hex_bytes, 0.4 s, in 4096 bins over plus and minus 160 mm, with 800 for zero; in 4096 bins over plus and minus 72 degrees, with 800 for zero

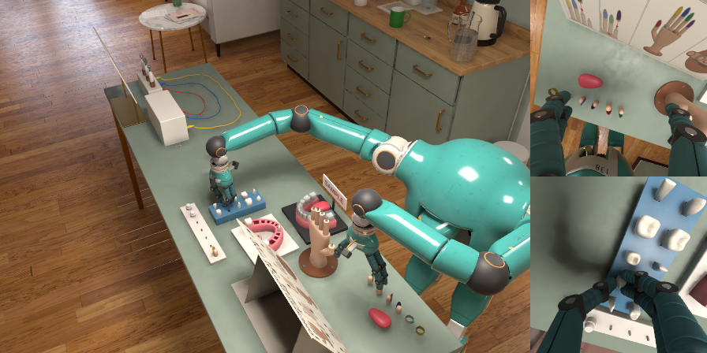R -196 1170 1311, 0 100 0, 78 1 -63, 4, tips 0 -10 146, 12 11 147, -12 10 146. L 210 1049 887, 0 100 0, -70 0 71, 126, tips 0 75 145, 12 -74 147, -12 -74 147. Base. Camera 2039, -3 63 78, 100 4 0

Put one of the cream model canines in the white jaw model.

7F77FE789800800800FFF8008008008007F0801800800800800800800800800800000800800800800800800800800800800800800
